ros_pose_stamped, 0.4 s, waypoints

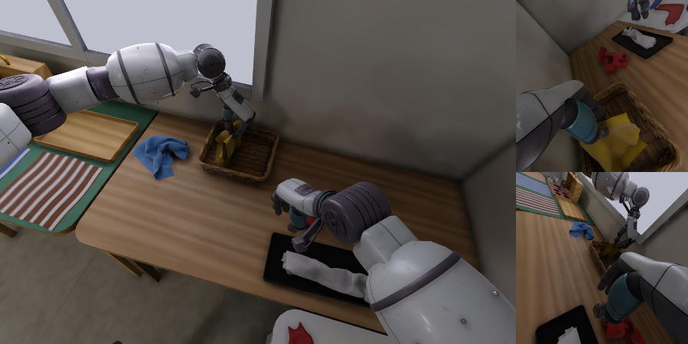R 611 -194 192, 0 0 -100, 59 81 -1, 31, tips 21 32 153, 30 84 155, 6 84 155. L 850 97 133, -3 13 -99, -21 97 13, 0, tips 21 -46 153, 31 -63 155, 6 -60 154. Base. Camera 313 -221 777, 54 22 -81, 46 -89 7
right_pose: {position: {x: 0.6113, y: -0.1938, z: 0.1922}, orientation: {x: -0.311, y: -0.950, z: 0.003, w: 0.001}}
right_gripper: {position: 0.0313}
right_thumb: {thumb_x: 0.0209, thumb_y: 0.0320, thumb_z: 0.1529}
right_index: {index_x: 0.0298, index_y: 0.0838, index_z: 0.1546}
right_middle: {middle_x: 0.0058, middle_y: 0.0836, middle_z: 0.1546}
left_pose: {position: {x: 0.8495, y: 0.0973, z: 0.1333}, orientation: {x: 0.104, y: -0.992, z: -0.066, w: 0.008}}
left_gripper: {position: 0.0000}
left_thumb: {thumb_x: 0.0213, thumb_y: -0.0457, thumb_z: 0.1534}
left_index: {index_x: 0.0309, index_y: -0.0631, index_z: 0.1550}
left_middle: {middle_x: 0.0058, middle_y: -0.0600, middle_z: 0.1538}
base: {forward: 0.0000, left: 0.0000, turn_left: 0.000}

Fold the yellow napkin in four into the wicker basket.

right_pose: {position: {x: 0.6112, y: -0.1936, z: 0.1923}, orientation: {x: -0.311, y: -0.950, z: 0.004, w: 0.002}}
right_thumb: {thumb_x: 0.0211, thumb_y: 0.0318, thumb_z: 0.1530}
right_index: {index_x: 0.0298, index_y: 0.0833, index_z: 0.1546}
left_pose: {position: {x: 0.8511, y: 0.0888, z: 0.1257}, orientation: {x: 0.104, y: -0.992, z: -0.078, w: 0.007}}
left_thumb: {thumb_x: 0.0224, thumb_y: -0.0615, thumb_z: 0.1481}
left_index: {index_x: 0.0296, index_y: -0.0527, index_z: 0.1509}
left_middle: {middle_x: 0.0063, middle_y: -0.0557, middle_z: 0.1515}
base: {forward: -0.0001, left: -0.0001, turn_left: 0.000}
